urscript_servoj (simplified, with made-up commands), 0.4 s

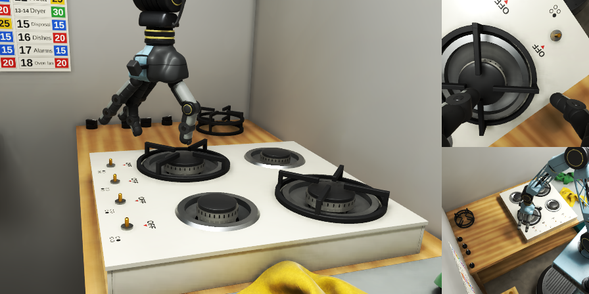R joints 14 28 20 128 -23 27 -91, 557 20 127, 0 -2 -100, -43 90 -2, 98, tips 0 -61 176, 30 125 157, 0 59 178, -30 122 159. Torso joints 588. Camera 110 -737 365, 60 74 -30, 78 -62 4
servoj([0.2485, 0.4944, 0.3438, 2.2381, -0.4029, 0.4670, -1.5929])
rq_move(91)
set_thumb([0.000, -0.061, 0.176])
set_index([0.030, 0.125, 0.157])
set_middle([0.000, 0.059, 0.178])
set_ring([-0.030, 0.122, 0.159])
set_torso([0.588])

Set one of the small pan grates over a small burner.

servoj([0.2244, 0.4987, 0.3428, 2.2016, -0.3806, 0.4986, -1.5522])
rq_move(111)
set_thumb([0.000, -0.054, 0.176])
set_middle([0.000, 0.052, 0.178])
set_ring([-0.030, 0.125, 0.157])
